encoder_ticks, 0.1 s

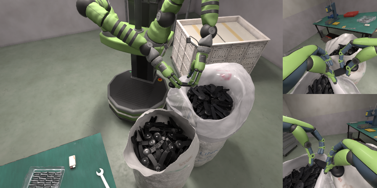R joints -24 73 39 91 -139 23 137, 441 443 863, -25 60 -76, 85 52 12, 19, tips 15 24 147, 22 55 142, 6 62 144. L joints 41 1 -4 133 67 12 -89, 424 495 888, 4 -21 -98, -94 -34 3, 41, tips 15 -13 146, 23 -69 143, 6 -68 143. Torso joints 402. Camera 1173 529 1520, -63 -26 -73, -38 92 0
1775,2883,2493,3088,470,2308,3611,19,15,24,147,22,55,142,6,62,144,2509,2062,2007,3557,2809,2186,1038,41,15,-13,146,23,-69,143,6,-68,143,402

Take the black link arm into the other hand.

1774,2885,2495,3087,467,2309,3613,4,15,30,147,22,55,142,6,56,142,2509,2062,2007,3557,2813,2186,1034,40,14,-13,147,23,-69,143,6,-69,143,402
